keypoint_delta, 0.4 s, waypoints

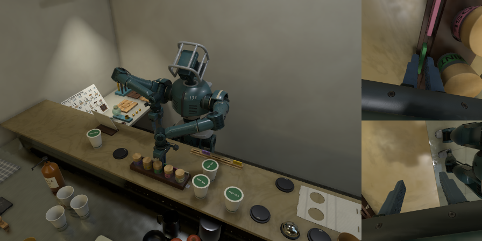R -176 952 1281, 0 100 0, 45 0 89, 60. L -124 1009 1000, 1 100 1, -46 1 -89, 13. Base. Camera 1063, -1 58 81, 100 2 0

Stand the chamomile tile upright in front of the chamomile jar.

R500500500 L556454501498499495503499506 B500500500
